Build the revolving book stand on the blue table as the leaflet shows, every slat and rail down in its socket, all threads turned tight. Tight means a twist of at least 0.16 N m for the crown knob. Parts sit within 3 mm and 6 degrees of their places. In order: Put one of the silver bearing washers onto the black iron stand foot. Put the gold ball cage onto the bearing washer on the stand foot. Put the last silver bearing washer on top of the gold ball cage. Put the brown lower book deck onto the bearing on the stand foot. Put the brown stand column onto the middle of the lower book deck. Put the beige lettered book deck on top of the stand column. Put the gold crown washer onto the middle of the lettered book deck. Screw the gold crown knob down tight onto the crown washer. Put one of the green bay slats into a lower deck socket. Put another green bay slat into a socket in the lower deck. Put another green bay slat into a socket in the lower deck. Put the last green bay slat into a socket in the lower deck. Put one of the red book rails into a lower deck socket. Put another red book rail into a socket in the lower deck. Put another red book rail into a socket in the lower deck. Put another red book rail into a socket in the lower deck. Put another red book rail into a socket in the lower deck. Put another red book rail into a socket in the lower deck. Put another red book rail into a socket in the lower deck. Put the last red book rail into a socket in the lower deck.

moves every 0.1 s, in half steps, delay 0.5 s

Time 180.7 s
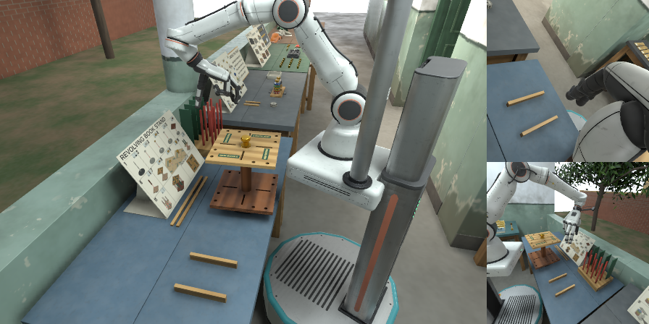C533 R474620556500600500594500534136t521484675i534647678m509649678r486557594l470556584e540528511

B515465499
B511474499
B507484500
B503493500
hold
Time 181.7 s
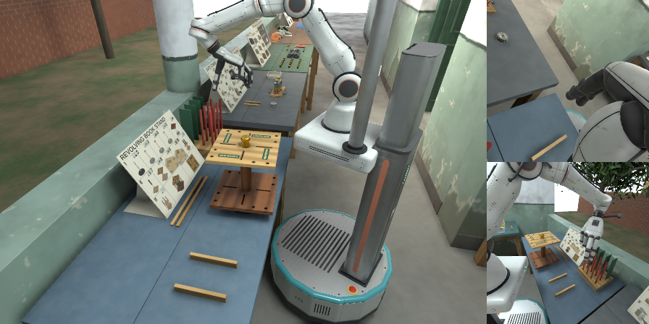C533 R487620602499600500594501534136t521484675i534647678m509649678r486557594l470556584e553527557

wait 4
R492500506500494500500t500511502i500495501m500494500
R479504515500486500500t500516502i500489501m500489500
R470508520499482498500t500515501i500490500m500489500
R468508521499480498500t500510500m500488500
R467506523500478500500t500509500i500495499m500488500
R466506521498478501500t500511500i500491500m500488500
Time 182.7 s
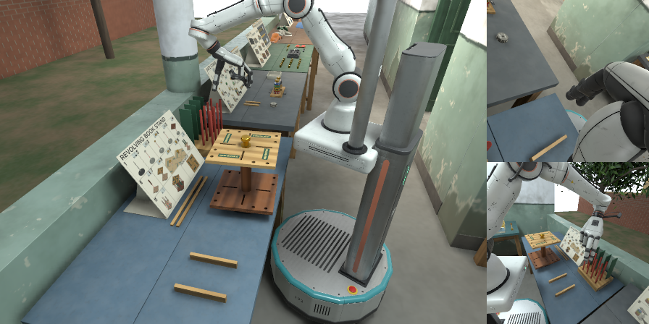C533 R487620602500600500594500534136t521484675i534647678m509649678r486557594l470556584e553528557

R464506523498478501500t500511500i500490500m500488500
R465508524500478500500t500509500i500490500m500488500
R465506524501478502500t500509500i500491500m500488500
R467506523501478502500t500508500i500490500m500488500
R467506523500478500500t500508500i500490500m500488500
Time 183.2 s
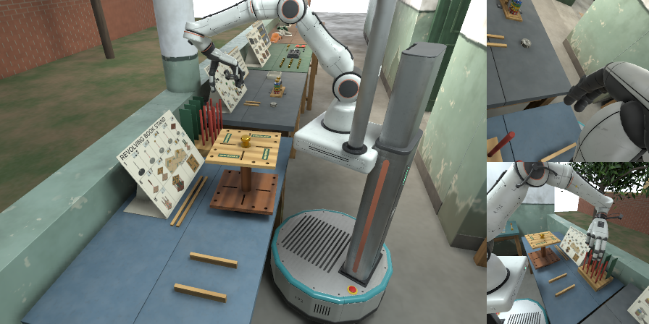C533 R479622607502600499587499549107t521504677i533633678m509632678r486557594l470556584e547533558

R464508523500478500500t500509500i500489500m500488500
R465508524500478503500t500509500i500488500m500488500
R465506524500478503500t500510500i500487500m500487500
R465506524500478500500t500510500i500486500m500488500
R464508523500478500500t500511500i500487500m500494500
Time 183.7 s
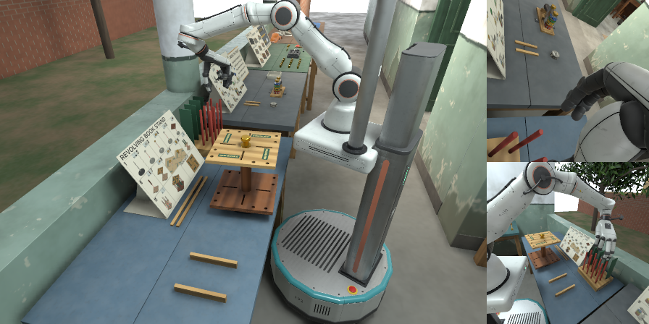C533 R468624613503600498575499566075t521519677i533617679m509613678r486557594l470556584e542538560

R466508521500478503500t500510499i500493499m500496499
R465506524500478503500t500505499i500495499
R464504523498478501500t500500499
R464508523500478500500t500503499i500496499m500497499r500500499l500500499
R464508523501478502500t500500501i501500500m500500501r500499500l500500501
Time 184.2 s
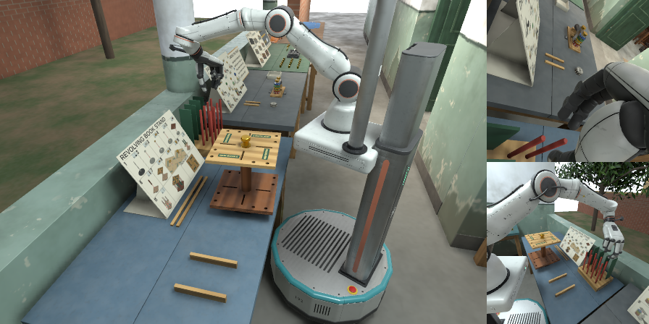C533 R458627620505600498559499581041t521533677i533598679m509593678r486557594l470556584e537545562

R466508521500480503500t500502500i500499500m500499500r500500499l501500500
R467512523498480501500t501510498i499496499m500496499r500501497l501500498
R470516520500480500500t500502500i500501500m500499500r500501500l501500500
R482518513500488503500t500499501m500502501r500500501l500500501
R495516504
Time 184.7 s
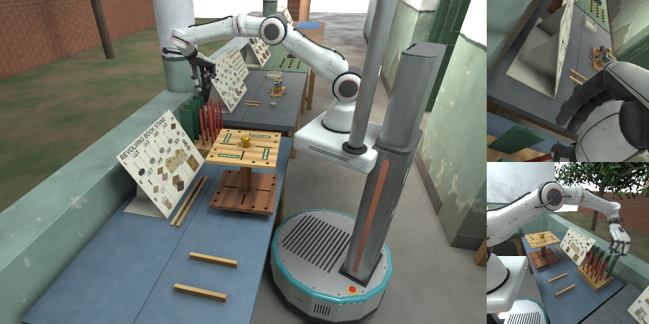C533 R448630626507600498541499591026t521541676i533588678m509589677r486557594l470556584e532552564

Ri500501501
R503500500501500502500
hold
hold
R502508499
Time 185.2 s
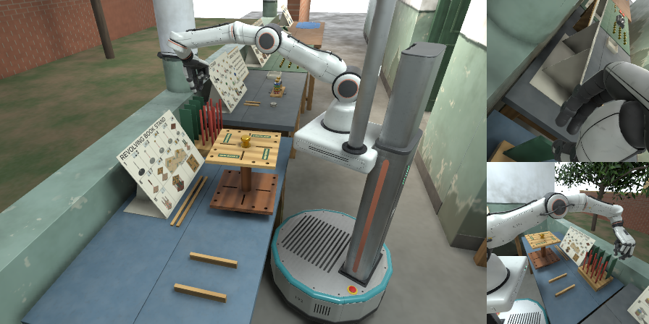C533 R439634631508600498525500597020t522546676i534588677m509587678r486557593l470556584e529560566

R502518496
R503526497
R504526499
R503522500
R503514500
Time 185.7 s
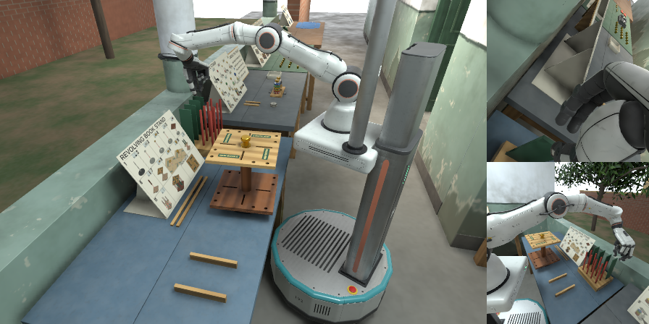C533 R439635631507600498525500597024t521544677i534589678m509589678r486557594l470556585e529560566

R503506500
hold
hold
hold
hold
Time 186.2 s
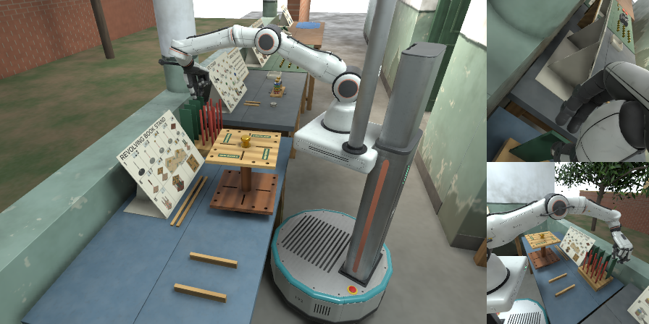C533 R439642631507600498525500597024t521544677i534589678m509589678r486557594l470556585e528561566

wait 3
Rt500506500i500494500m500494500
hold
Rt500506500i500494500m500494500
Rt500505500i500494500m500494500
Rt500505500i500494500m500494500
Rt500505500i500493500m500494500
Rt500505500i500494500m500494500
Rt500504498i499497498m500498498
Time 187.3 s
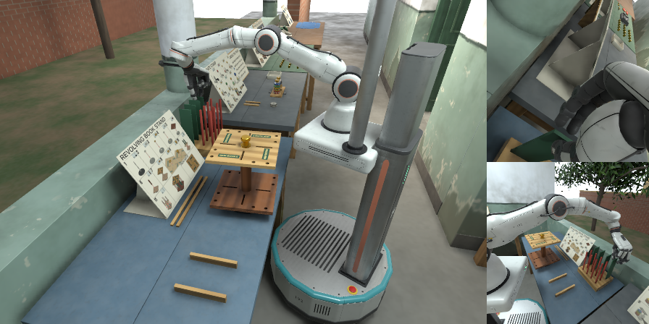C533 R439643631507600498525500597015t521548677i534585678m509585678r486557594l470556585e528561566

R504498499t501512496i498495497m500496497r500500497l500500497
Rt502519493i498493496m499493495r500500496l501500496
Rt502519493i498492497m499492496r500500496l501501496
Ri498491497m499491496r500500496l501501496
Rr500500496l501501496
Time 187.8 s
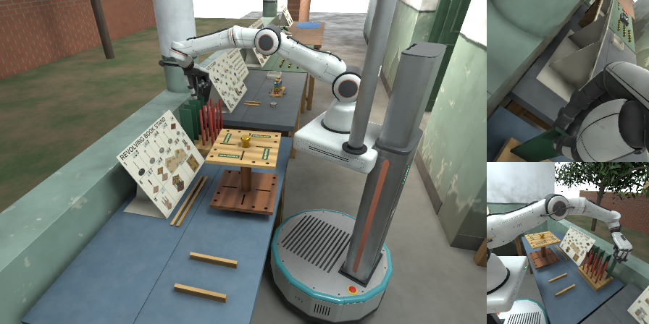C533 R439643631507600498525500597003t522553678i534577679m509577679r486557594l470556585e528561566

Rr500501496
Rr500501496l500501497
hold
Rr500501496l500501497
hold
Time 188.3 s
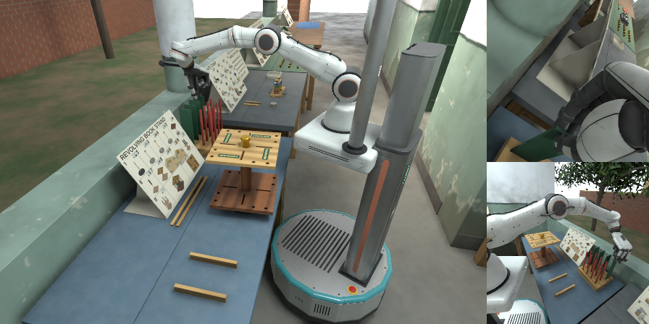C533 R439643631507600498525500597001t521555676i533577678m509577678r486557589l470557580e528561566

Rr499501497l500501497
hold
Rr499502498
hold
hold
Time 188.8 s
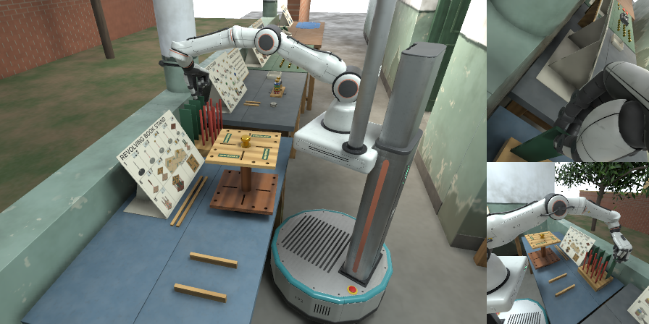C533 R439643631507600498525500597001t521555676i533577678m509577678r486558583l470558575e528561566

R503480500
R503464500
R504452502
R506448500
R506434500501502502500
R510420499
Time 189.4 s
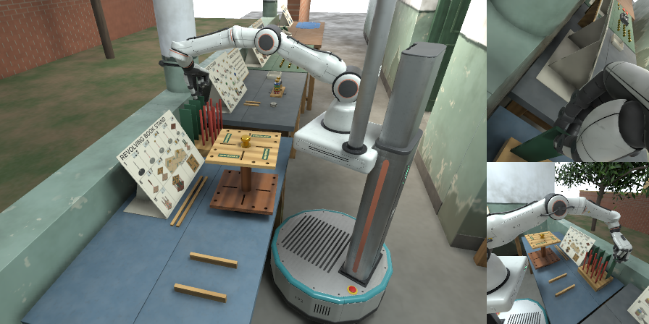C533 R439643631507600498525500597001t521555676i533577678m509577678r486560580l469559572e528561566

R524408498504502499500
R540402500510502497500
R550394497510502497500
R553388495507502496500
R552386490505502496500
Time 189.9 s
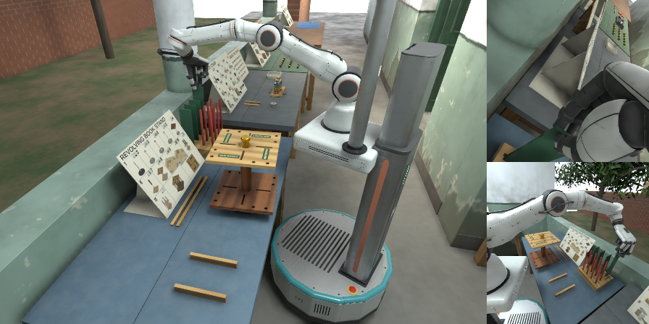C533 R439628631506600499525499597001t521555676i533577678m509577678r485560580l469559572e530558566

R551388483
R548394467497500497500
R545406451492498499500
R534434453488498502500
R521462466487498500500
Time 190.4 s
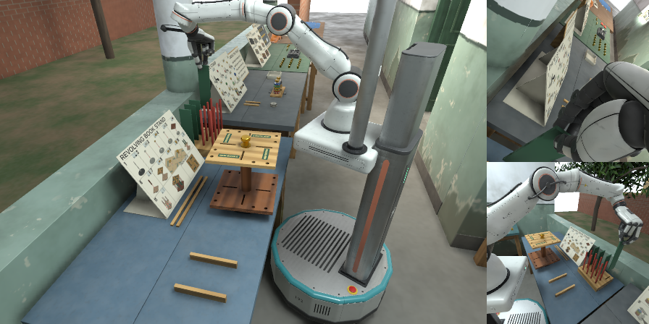C533 R450600630507600506527492596001t521555676i533577678m509577678r485560580l469559572e539542562

R510486481492498499500
hold
R504500499497500500500
hold
hold
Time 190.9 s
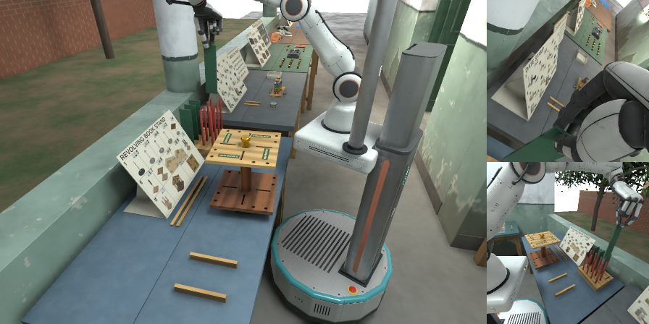C533 R460576620506600501526497597001t521555676i533577678m509577678r485560580l469559572e550530557

hold
hold
B496498500
B485493500
B471487499
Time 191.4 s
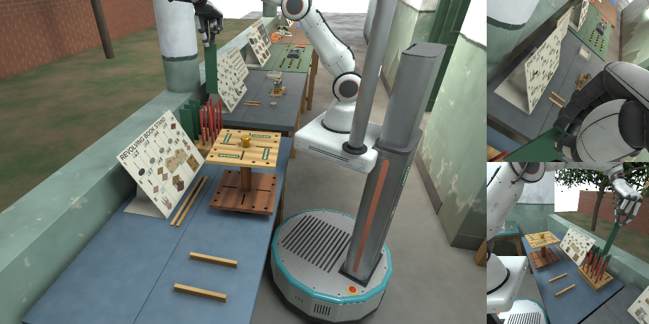C533 R461575618506600498525500597001t521555676i533577678m509577678r485560580l469559572e551529557

B461482499
B459482500
B467485500
B481491500
hold
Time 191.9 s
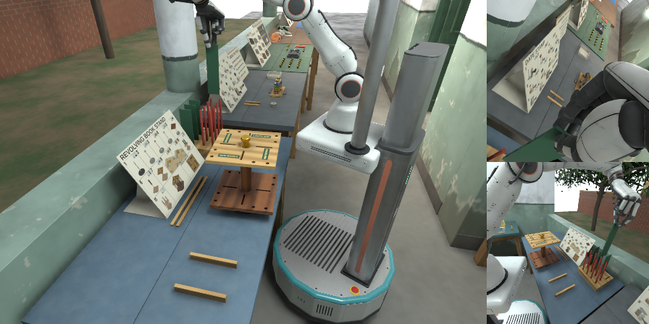C533 R464576617507600498525500597001t522555676i533577678m509577678r485560580l469559572e554529556

hold
hold
hold
hold
hold
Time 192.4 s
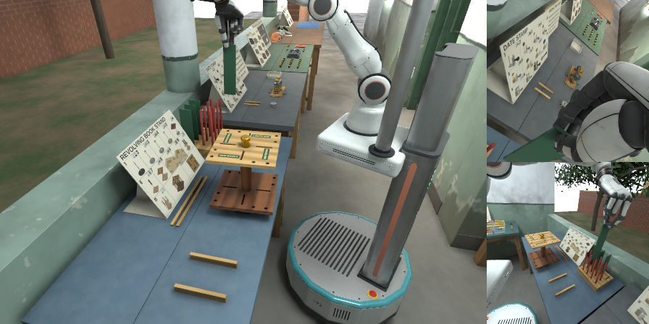C533 R483575613506600498525500597001t521555676i533577678m509577678r485560580l469559572e573529551

hold
R510498481490482503500
R519496460478462505500
R529492444471450503500
R528494434469440503500
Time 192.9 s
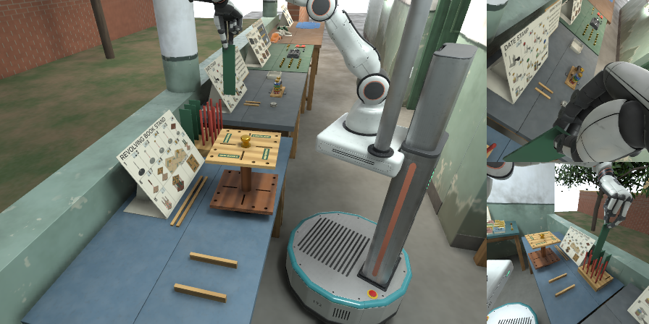C533 R482575613506600498525500597001t521555676i533577678m509577678r485560580l469559572e573529551

R524496430469438500500
R525496427469438497500
R524496420472434495500
R526496416476434494500
R526496413479434491500
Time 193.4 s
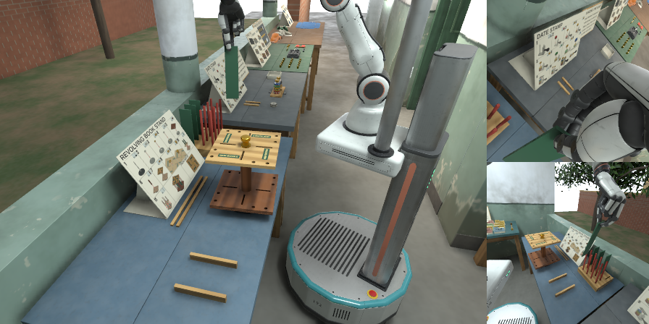C533 R486575603508598483495517598001t521555676i533577678m509577678r485560580l469559572e583522549

R526496410484432490500
R528496406487430490500
R528496403491430492500
R531496400493432495500
R533494396495430497500
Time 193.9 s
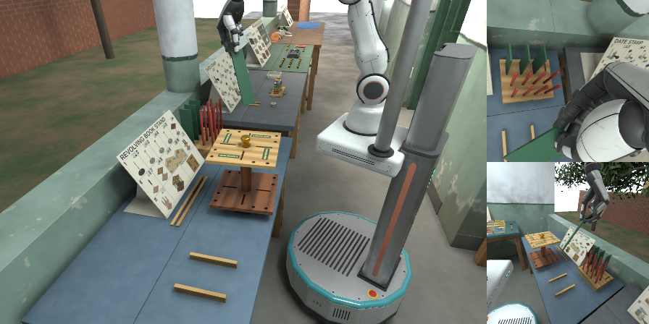C533 R493575581528591471443541572001t521555676i533577678m509577678r485560580l469559572e594516546

R536494397497430500500t501517494i498490496r500501499
R537494395498432504500
R540494395498432510500
R540494395496432514500
R543494399493434516500
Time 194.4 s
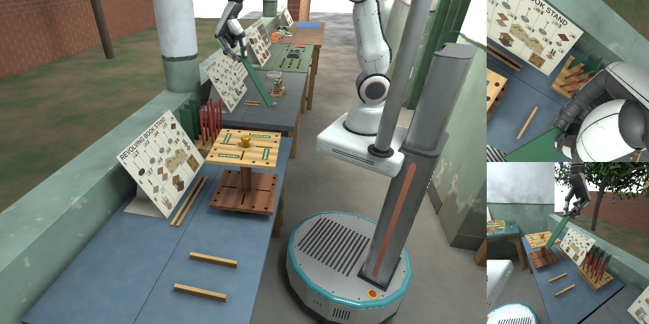C533 R501574556549587491416550520001t521555676i533577678m509577678r485560580l469559572e599514541

R544494400488434520500
R545492402482436523500
R543492406478438524500
R543496411473440523500
R541498415468440521500
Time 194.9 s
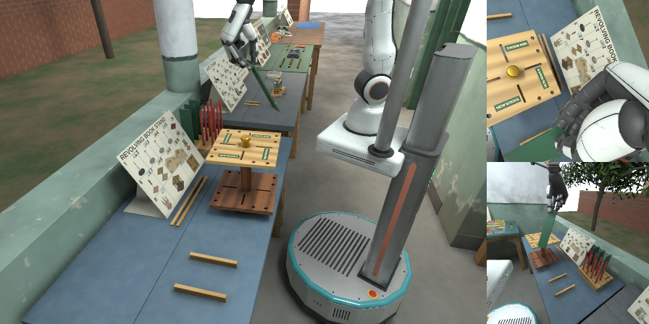C533 R510574529538590521418544463001t521555676i533576678m509577678r486561579l469559572e611510535

R535502426465448517500
R529506439466456513500
R519512463477472507500
R510514481486486502500
hold
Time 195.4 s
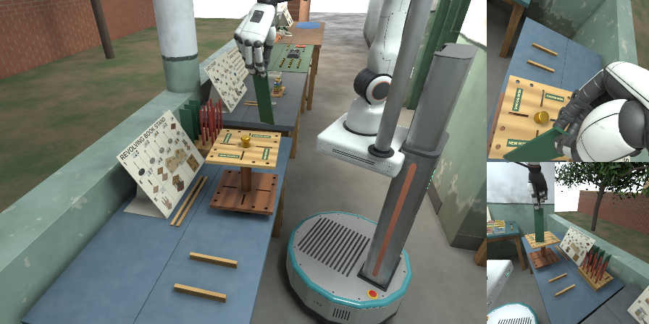C533 R519573503504598519449519416001t521555676i533576678m509577678r486561579l469559572e629509535

R501502502
hold
hold
hold
hold
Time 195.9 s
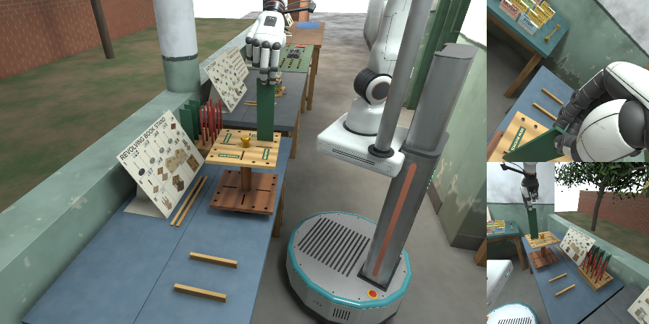C533 R523576490492600499476497403001t521555676i533576678m509577678r486561579l469559572e634509536

hold
R503500503
hold
hold
hold
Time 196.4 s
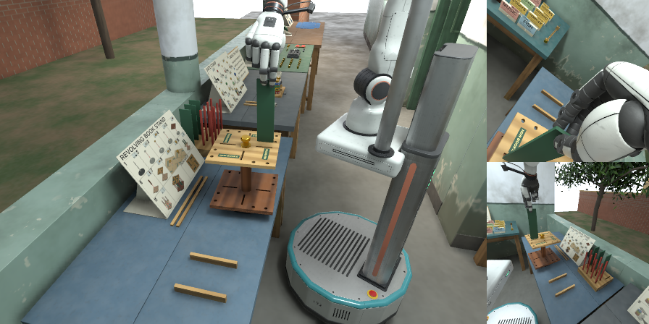C533 R523576490493600498475496403001t521555676i533576678m509577678r486561579l469559572e633509536

R504504499498498501500
R506508498497494503500
R506510498497494503500
R506506498497496503500
R504502499
